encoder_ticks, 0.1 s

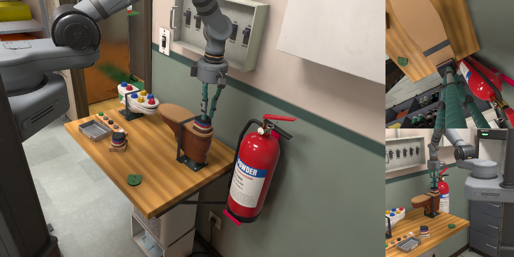R joints 38 11 49 95 -11 42 -133, 453 -399 245, 0 0 -100, 96 -27 0, 20. Torso joints 968. Base. Camera -400 -536 729, 82 17 -54, 26 -96 9
2478,2169,2602,3135,1924,2521,531,20,968,0,0,2048

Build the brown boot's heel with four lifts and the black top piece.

2479,2167,2594,3132,1920,2533,528,20,969,0,0,2048
